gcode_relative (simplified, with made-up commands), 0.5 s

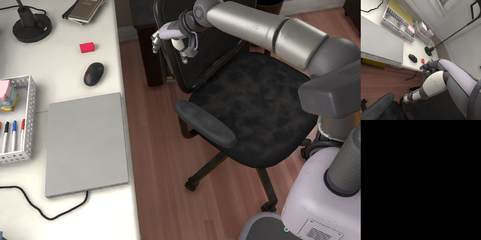R 534 -174 974, 6 -2 -100, 100 1 6, 75, tips 13 -4 105, 18 83 105, 3 84 105, -10 84 102. Camera 157 400 1658, 30 -48 -82, -88 -47 -5

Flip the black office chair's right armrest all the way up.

G91 G1 X14.9 Y-45.9 Z-99.4 A-6.5 B-15.2 C3.0 S74.1
M100 (thumb) 0.0 -2.3 -0.6
M100 (index) -0.1 0.3 -0.3
M100 (middle) 0.0 -2.9 -0.7
